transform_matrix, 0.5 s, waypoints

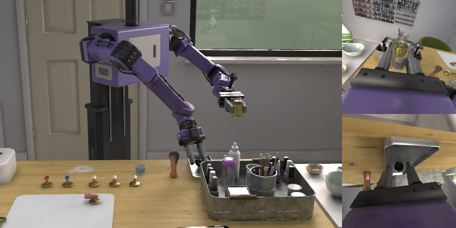R 569 -161 776, 61 -28 -74, 41 91 0, 38. L 643 -21 965, 78 -62 -9, -63 -78 0, 41. Camera 1590 -1496 1483, -63 72 -30, 75 66 2
right matrix: -0.674 0.414 0.611 0.569 0.306 0.910 -0.279 -0.161 -0.672 -0.001 -0.741 0.776; gripper: 0.038
left matrix: 0.073 -0.627 0.775 0.643 -0.056 -0.779 -0.625 -0.021 0.996 0.002 -0.092 0.965; gripper: 0.041

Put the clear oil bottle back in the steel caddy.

right matrix: -0.674 0.414 0.611 0.568 0.306 0.910 -0.279 -0.160 -0.672 -0.001 -0.740 0.790
left matrix: 0.072 -0.627 0.775 0.642 -0.056 -0.779 -0.625 -0.021 0.996 0.002 -0.091 0.966; gripper: 0.031
